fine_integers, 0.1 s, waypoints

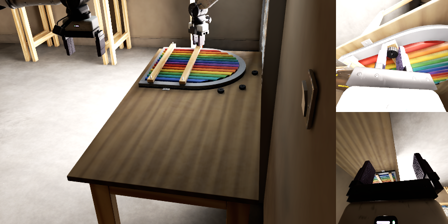R 443 74 298, 0 0 -100, 0 -100 0, 94. L -341 298 56, 0 0 -100, 55 83 0, 25. Base. Camera 1387 594 669, -83 -23 -50, -24 97 -6
44293,7367,29792,31412,0,8,9400,-34059,29764,5644,-9038,-30086,-53,2475,0,0,0

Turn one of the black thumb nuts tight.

44256,7366,29776,31415,0,0,9400,-34072,29841,5640,-18447,-25438,-48,1476,-61,10,-1
